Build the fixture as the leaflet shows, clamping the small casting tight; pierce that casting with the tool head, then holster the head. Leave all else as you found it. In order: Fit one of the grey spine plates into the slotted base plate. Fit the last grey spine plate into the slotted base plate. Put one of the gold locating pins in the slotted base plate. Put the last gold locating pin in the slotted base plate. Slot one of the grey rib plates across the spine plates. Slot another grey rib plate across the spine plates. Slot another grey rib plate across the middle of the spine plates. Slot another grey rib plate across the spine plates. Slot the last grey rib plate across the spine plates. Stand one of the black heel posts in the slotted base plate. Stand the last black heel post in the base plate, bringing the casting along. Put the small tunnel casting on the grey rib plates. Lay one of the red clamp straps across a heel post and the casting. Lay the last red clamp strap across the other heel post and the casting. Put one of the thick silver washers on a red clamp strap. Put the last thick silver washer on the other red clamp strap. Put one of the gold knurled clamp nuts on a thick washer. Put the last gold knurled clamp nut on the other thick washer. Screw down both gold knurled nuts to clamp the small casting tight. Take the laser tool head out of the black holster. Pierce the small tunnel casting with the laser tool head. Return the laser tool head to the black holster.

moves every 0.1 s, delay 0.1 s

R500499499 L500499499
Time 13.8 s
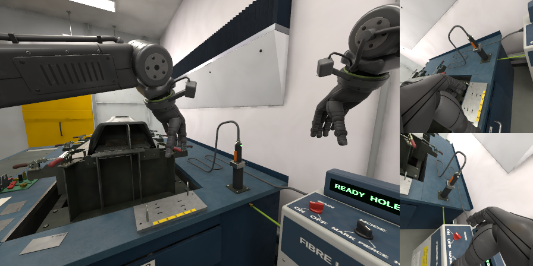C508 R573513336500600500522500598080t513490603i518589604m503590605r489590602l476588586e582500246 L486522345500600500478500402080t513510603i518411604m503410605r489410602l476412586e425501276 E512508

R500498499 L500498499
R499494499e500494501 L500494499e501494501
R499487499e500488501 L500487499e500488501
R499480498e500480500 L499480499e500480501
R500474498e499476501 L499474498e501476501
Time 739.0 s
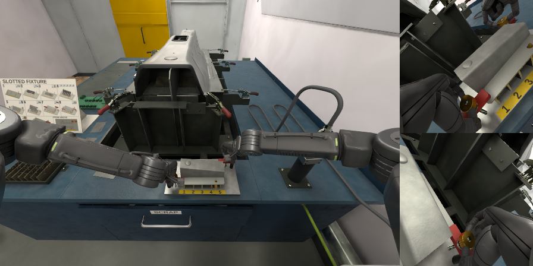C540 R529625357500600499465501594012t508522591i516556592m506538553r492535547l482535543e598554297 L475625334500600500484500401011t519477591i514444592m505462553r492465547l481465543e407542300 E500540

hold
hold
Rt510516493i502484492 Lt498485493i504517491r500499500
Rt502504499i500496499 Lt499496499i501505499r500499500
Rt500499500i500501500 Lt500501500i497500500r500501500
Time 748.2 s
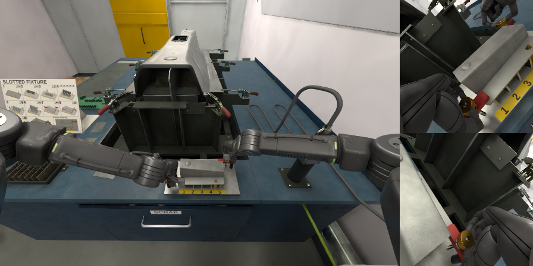C540 R530625358500600500467500595013t504522591i516557592m505538553r492534548l482534543e598558297 L476625334500600500483500401014t521479591i514442592m505463554r492466548l482466543e406543300 E500540

Rt499496500 Lt499504500
Rt503498500i499502500m500499503r500500502l500500501 Lt498501500m500500502r500500501l500500501
Rt507500500i498501500m500499506r500499502l501498502 Lt496500499m500500505r500500503
Rt508500500m500498506r500500505l500499504 Lt495499500m500500505l500501504
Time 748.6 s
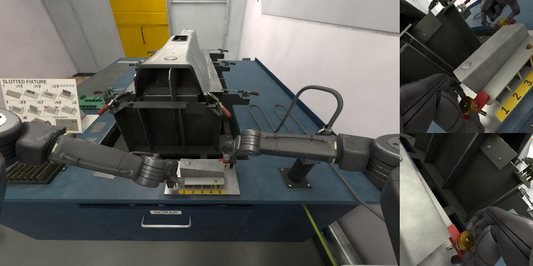C540 R530625358500600500468500595019t505518591i516560592m505537554r492534549l482534544e598558297 L476625334500600500483500401019t519483591i514439592m505463555r492466549l482466544e407543299 E500540

R500499499500490500500t507500500m500500505 L500499499500494500500m500500505l500501503
R500500499500477500500t504500500m500500504r500499503l500500502 L500499499500486500500m500500504r500500502
R500500498499463500500r500500502l500500501 L500499498500477500500t499500500l500500501
R501499499500454500500l500500501 L500500498500471500500i500501499r500500502l500500501
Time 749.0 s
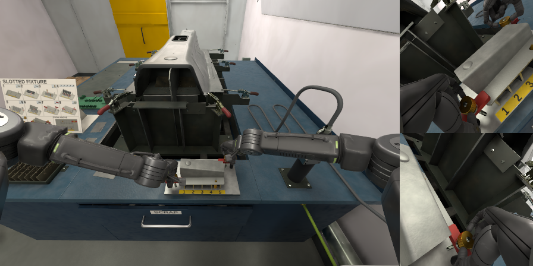C540 R530625357501600499453501588018t513518591i514561592m505536561r492533554l482533548e599557296 L476625334500600500493500400019t515482591i514439592m505463561r492466552l482467547e409544301 E500540

R500498500501453501500l500500501 L500500498500470500500l500500501e524501513
R500497501501455502500t501500500r500500501l501500502 L500500499500472500500t499500500r500500503l501500503e529490513
R499497500501467502500 L500499499501479500500
Rm500500501l500500501 Ll500500501e517491506
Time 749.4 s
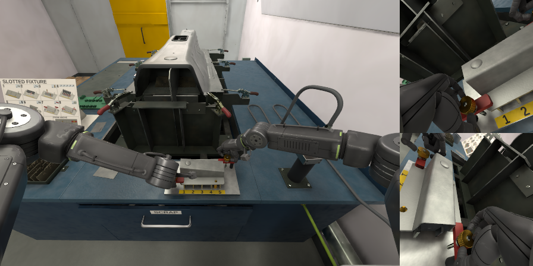C540 R530625357501600499415501552018t513518591i514561592m505536562r492534555l482533549e599558296 L476625334501600500526499404018t514482591i514439591m505463562r492466555l482467549e417543305 E500540

R499499499500492501500
R499499499500498500500
hold
hold
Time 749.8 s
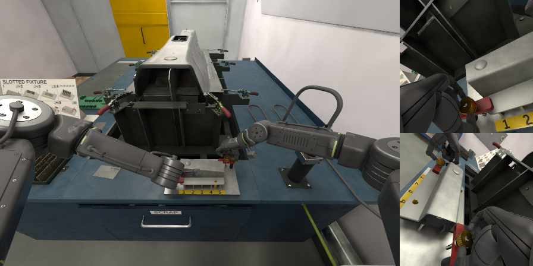C540 R529625358500600500409500542018t514518591i514561592m505536563r492534555l482533550e598560296 L476625334501600500533500406018t514482591i514439591m505463562r492466556l482467550e418542305 E500540

R500500499t501504500i500496500 L500499499500500501500t500496500i500503501
R500500498500499499500t501505500i500495500 Lt500495500i500505501e506495501
Rt500502500i500495500 Li500505500
Rt500500499i500499499 Lt500501499
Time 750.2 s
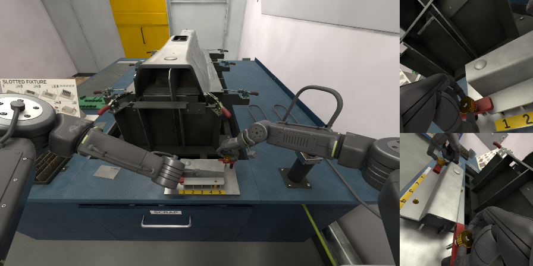C540 R530625357500600500409500542014t514520591i514557592m505536563r492534555l482533550e598560296 L476625334500600500533501406014t514480591i514443592m505463562r492466556l482467550e419541306 E500540

R499500499t501509497i502490495m500500498r500500499l500500499 L499500499499500500500t501492496i502509495m500500499r500500499
Rt502518493i504482490m500500497r500500497l501500498 Lt502482492i503517490m500500497r500500497l501500498
Rt502516494i503485493 Lt502478490i504519488
R499499499501503500500i503486494m500500497l501500498 L500499499500501500500t502483493i503515492m500500497
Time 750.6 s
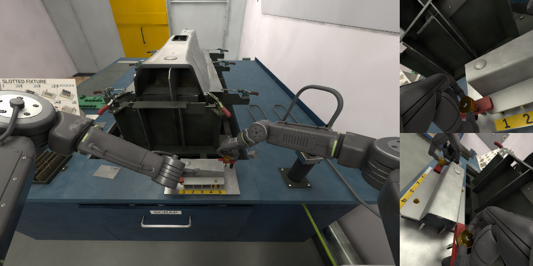C540 R530625357501600500409501542013t514521590i514556591m505536560r492534553l482533548e598560296 L475625334500600500533500406013t514479590i514444591m505463560r492466553l482467548e419540305 E500540

R500500499500518499500t502517493i503484492r500500498l500500498 L500499499500511500500t501488496i502511495m500500497r500500498l501500498
R500500498500534499500t502520491i503481489m500500497r500500498 L500499500501521500500t502486494i503514493r500500498
R499501498500547500500t503523489i503478487r500500498l500500498 L500500500500530500500t502482491i504517490m500500497r500500498l500500498
R500500498500555500500t506524487i504477485m500500497r500500498e501501501 L501500500500536500500t500480490i504520488r500500498l500500498e469508486
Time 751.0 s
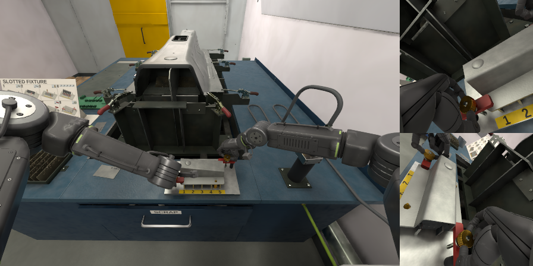C540 R530625358502600499427502568012t510521590i515556591m505536557r492533551l482533546e599555296 L476625334499600500515500401013t517479591i514444592m505463556r492466551l483467546e416540304 E500540

R499499499501553501500t508525487r500500498l500501498 L501500500500534500500t499476487i505522485m500500498r499500498e465515484
R500499500502538501500m500500498r500500498 L501499500501524500500m500500498r499500498l500500498
Rt512524487m500501498r500501498 Lt498475486i505524484r500499498
Lm500499498l500499499
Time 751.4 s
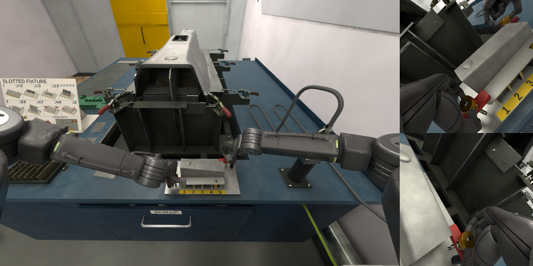C540 R530625357501600499465501594010t504523590i517555592m505537554r492534549l482534544e599558297 L476625334499600500484500401011t519478591i514444592m505463554r492466549l482467544e407543300 E500540

Rt516524486l500501499
hold
Rt516523486i502479486r499501499 L501499499t497476486r499499499l500499499
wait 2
Rt517523486r500501499
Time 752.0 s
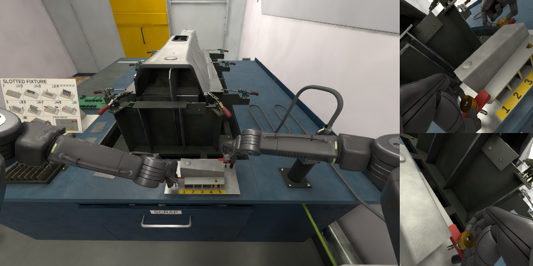C540 R530625357501600500466500594010t505523591i517555592m505537553r491535547l482535543e599558297 L475625334499600501483501401011t519477591i514444592m505462552r491465547l482465543e407543300 E500540

Rt516523486i502479486 Lt497477487r500499499
Rt509511495i500489494 Lt497488495i502513494
Rt499500500i500499500r500499500 Lt500501500i500501500r500501500
Rt499499500i500501500 Li500499500r500501501
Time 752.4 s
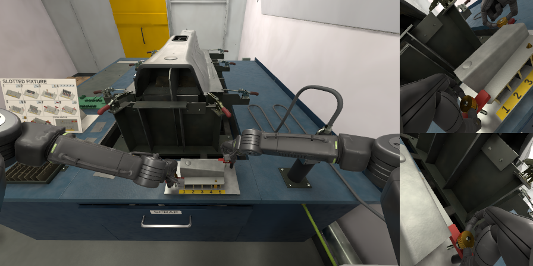C540 R530625357501600500466500594010t505523591i517555592m505537553r492536547l482535543e599558297 L475625334499600501483501401012t519477591i514444592m505462552r491464547l482465543e407543300 E500540

Rt499498500i500502500 Lt500502500i500498500
Rt500497500i500503500 L500500500t500502500i500498500
Rt499496500i500504500 Lt500503500i500497500
Rt499496499 Lt500504500i500497500
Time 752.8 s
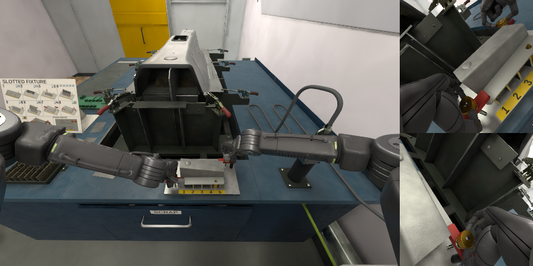C540 R530625357501600500467500594015t504520591i517559592m505537553r492535547l482535543e598558296 L475625334499600501483500401016t519481591i514441593m505462552r491465548l482465543e407543299 E500540

Rt503498500i499503500m500499503r500500501l500500501
Rt507499500i498501499m500499506r500499505l501498503 Lt498501499i500499499m500501503r500500502l500500502
Rt508500500i498500499m500499506r500499504l500498504 Lt497499499m500500505r500500503l500501503
Rt506500500i498500500m500500505l500499502 Lt496499499i500500499m500500506r500501502l500502505
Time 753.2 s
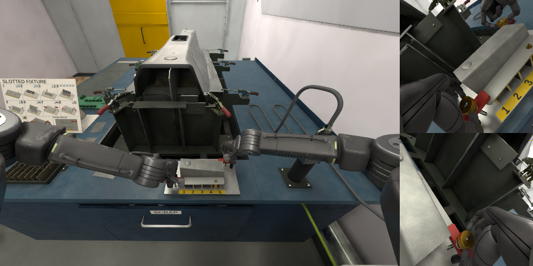C540 R530625357501600500467500594018t510517591i515561591m505536558r492534551l482533546e598558297 L475625334499600501483500401019t517483591i514439592m505463555r491465549l482466544e407543299 E500540

Ri499500500m500500503r500501503l500500501 Lt497499500m500500505r500501505
Rt502500500i499500500m500500502r500501503l500500501 Lm500501504l500500503
Rr500500504 Lm500501503l501500501
Rm500500501r500500502l500500501 Lm500500502r500500502l501500501
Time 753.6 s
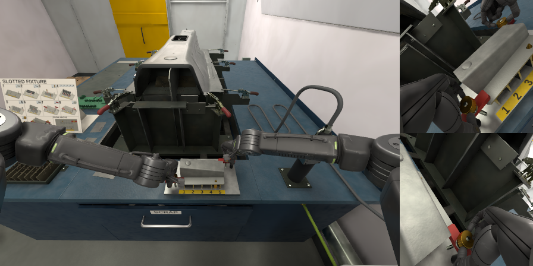C540 R530625357501600500467501594018t513517591i514561592m505536562r492534554l482533547e598558296 L475625334499600501483500401018t514482590i514439591m505464561r492466554l482467548e407543299 E500540

Rl500500501 Ll500500501
R500496499i500501500l500500501 L500496499m500500501l500500501
R500484499l501500501 L500485499l500500501
R499471498500499500500l501500502 L499471498
R494460496500495500500 L492458496499502500500
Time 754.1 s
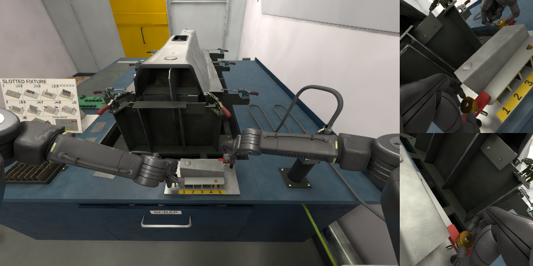C540 R530622357501600500467500594019t513517591i514562592m505536562r492534555l482533549e599556296 L475622334499600501483500401018t514482591i514439591m505463562r492466555l482467550e406541298 E500540

R488459493500490500500 L482453493499505500500
R480470490500485500500 L465459489499510500500e456487457
R474483488500481500500e492489505 L451467485499513499500e441505441
R470493486500478500500 L442474482500516499500e437521429
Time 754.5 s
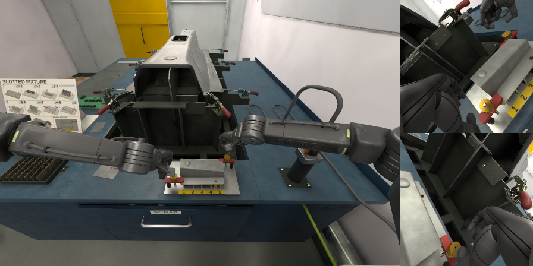C540 R526611356501600500458500591019t513517591i514562592m505536562r492534555l482533550e599551296 L470609333499600500478500402018t514482591i514439591m505464562r492466555l482467550e397535291 E500540

R469497485500477500500 L439477481500517499500e443532423
R469499485500476501500 L439479481500517500500
R470499486500476501500 L444481483500515500500
R471500486500477501500 L457485486499512500500
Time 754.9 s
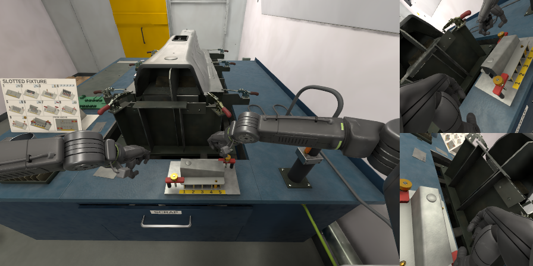C540 R515609351501600500433500574019t513517591i514562592m505536562r492534555l482533550e595550299 L448600326500600500458500409018t514482591i514439591m505464562r492466555l482467550e375546259 E500540

R471500486500477500500 L472490491499508500500
R471500486500477500500 L485495495
R470500486499477501500
R471499486499477501500
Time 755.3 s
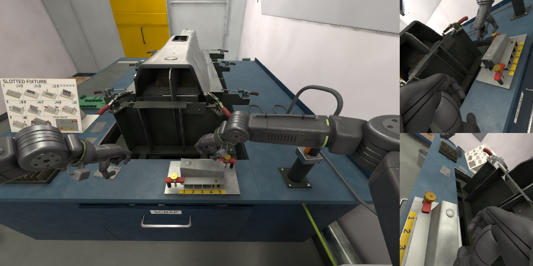C540 R505609347501600500415501553019t513517591i514562592m505536562r492534555l482533550e589551303 L438597323501600500450500413018t514482591i514439591m505464562r492466555l482467550e373550251 E500540

R471499485500476501500 L501499499
R471499485500476501500
R470499485500477501500e476509511 L501499499
R470499486500477500500e474508510
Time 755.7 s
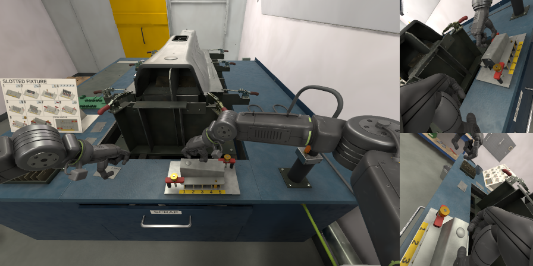C540 R494609342500600500404500527019t513517591i514562592m505536562r492534555l482533550e582554306 L438597323500600499450499413018t514482591i514439591m505464562r492466555l482467550e373550251 E500540

R471500485500477500500e472507510
R471500486500477501500
R471501486500477501500
R474507487500479501500
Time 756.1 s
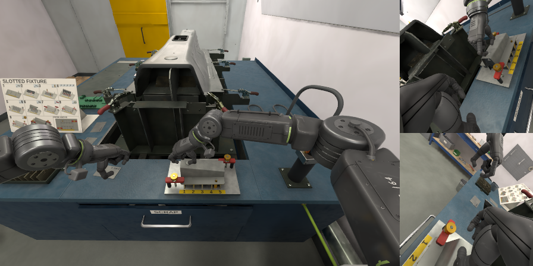C540 R485609338500600500400500504019t513517591i514562592m505536562r492534555l482533550e575555309 L438596323500600499450499413018t514482591i514439591m505464562r492466555l482467550e373550251 E500540

R478515488500482500500
R486524492500489500500
R493527496
R499521498
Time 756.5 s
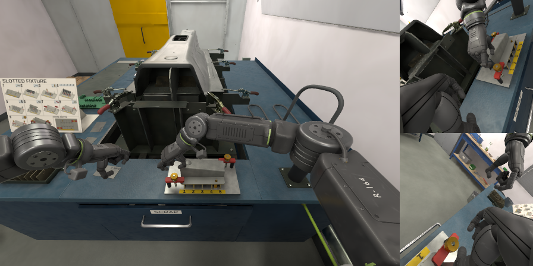C540 R477615334500600499402500481019t513517591i514562592m505536562r492534555l482533550e565563310 L438596323500600499450499413018t514482591i514439591m505464562r492466555l482467550e373550251 E500540

hold
hold
hold
hold
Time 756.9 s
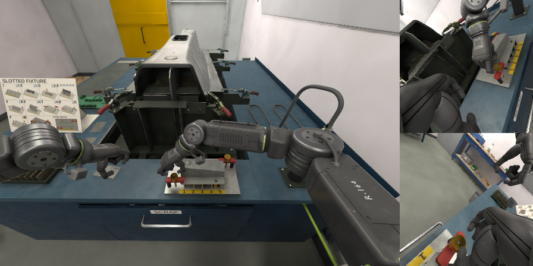C540 R476619334500600499402500481019t513517591i514562592m505536562r492534555l482533550e565564310 L438596323500600499450499413018t514482591i514439591m505464562r492466555l482467550e373550251 E500540

R501501499
R502503500501499501500
R502505500
R502505500
R501505499
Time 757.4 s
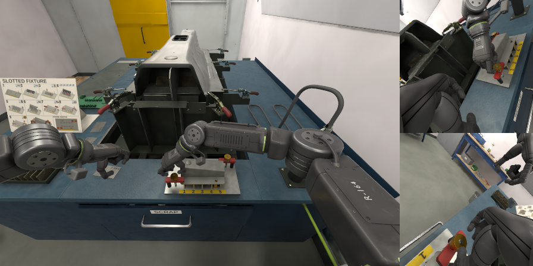C540 R476620334500600500402500480019t513517591i514562592m505536562r492534555l482533550e565566310 L438596323500600499450499413018t514482591i514439591m505464562r492466555l482467550e373550251 E500540

R501505499
R501506499
R501506499
R501506499
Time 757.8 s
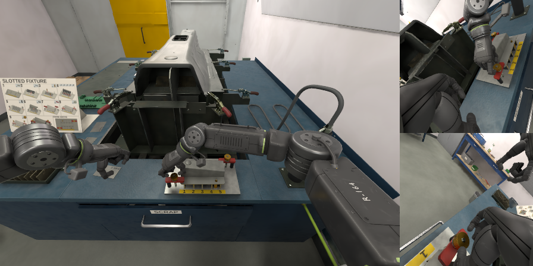C540 R477622334500600500402500480019t513517591i514562592m505536562r492534555l482533550e565567310 L438596323500600499450499413018t514482591i514439591m505464562r492466555l482467550e373550251 E500540

R501506498
hold
R501502499
hold
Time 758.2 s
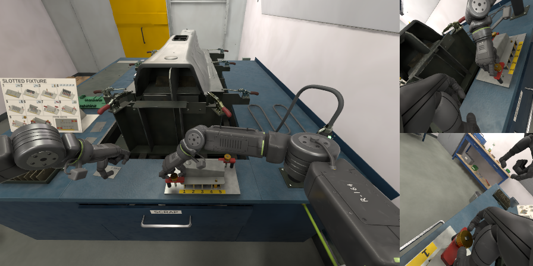C540 R477624334500600500402500480019t513517591i514562592m505536562r492534555l482533550e565568310 L438596323500600499450499413018t514482591i514439591m505464562r492466555l482467550e373550251 E500540

hold
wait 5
Rt501504500i500497500e498495501
R501499498500501499500t501505500i500495500
Ri501495500
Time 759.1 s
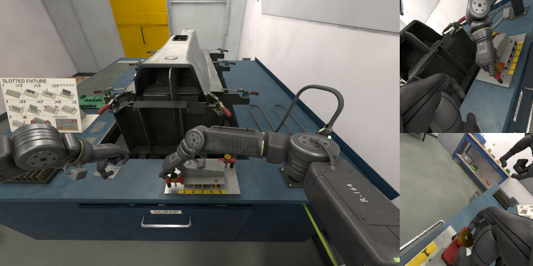C540 R477624334500600500402500480016t514519591i514560592m505536562r492534555l482533550e565567310 L438596323500600499450499413018t514482591i514439591m505464562r492466555l482467550e373550251 E500540

R501499498t500498500i501495500
Rt501502498i501496498
Rt501513495i502487494m500500498r500500498l500500498
Rt502519492i503484491m500500497
